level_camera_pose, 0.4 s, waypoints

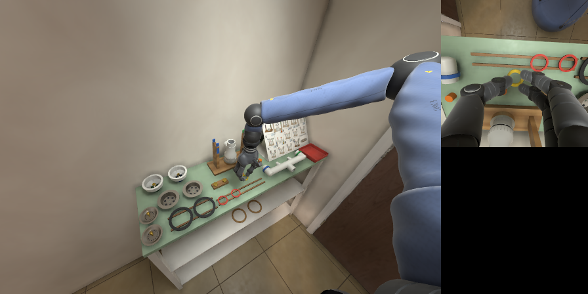R 134 617 537, -1 100 1, -88 0 -47, 12, tips 0 -15 176, 15 20 178, -15 19 178. Base. Head -8 38. Camera 715, 0 62 79, 100 0 0
R533654384499600501412500453012t500500500i500500500m500500500 B500500500 E500500

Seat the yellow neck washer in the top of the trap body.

R527635402499600500412500453011t500501500i500499499m500499500 E501500
